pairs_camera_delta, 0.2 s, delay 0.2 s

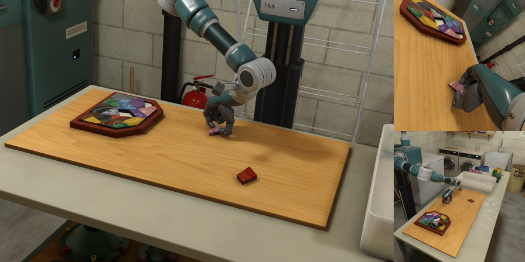R 55 3 1494, -7 90 43, -60 -38 70, 10, tips 17 29 107, 18 65 108, 6 44 74, -10 40 66, -21 39 60. Base. Camera 656, 7 -90 -43

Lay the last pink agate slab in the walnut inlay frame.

position x=+0 y=+0 z=+0 grip=-10 thumb thumb_x=+0 thumb_y=+4 thumb_z=-3 index index_x=+1 index_y=-6 index_z=-3 middle middle_x=+0 middle_y=+0 middle_z=-3 ring ring_x=+0 ring_y=+0 ring_z=-3 little little_x=+0 little_y=+0 little_z=-3 | base forward=+0 left=+0 turn_left=+0.0
